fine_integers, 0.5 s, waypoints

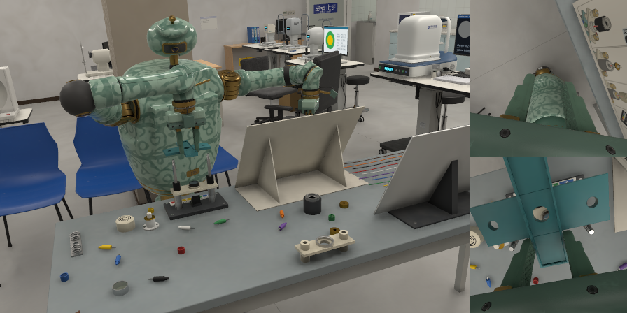R 375 -143 202, 0 0 -100, 36 93 0, 37. L 399 398 141, 0 -1 -100, 50 -87 1, 35. Base. Camera 1401 -796 603, -73 59 -34, 65 76 -7
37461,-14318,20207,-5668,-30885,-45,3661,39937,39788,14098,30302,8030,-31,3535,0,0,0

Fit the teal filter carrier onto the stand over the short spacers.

41567,-15712,20245,-5689,-30857,-53,2657,39959,39799,14079,30302,8032,-34,3535,-20,-9,-4
